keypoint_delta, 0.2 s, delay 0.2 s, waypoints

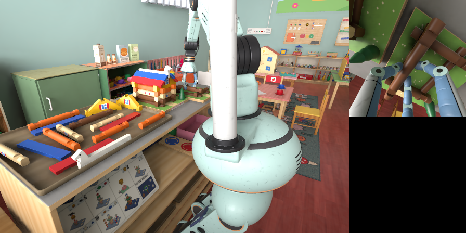R 81 312 1192, -5 100 -6, 56 8 83, 29, tips 0 -19 148, 21 12 147, -21 12 147. Base. Camera 1197, 0 40 92, 100 -1 0

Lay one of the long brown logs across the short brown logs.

R500510500508501512492499488t500526486i489481492m511481492 B500501500
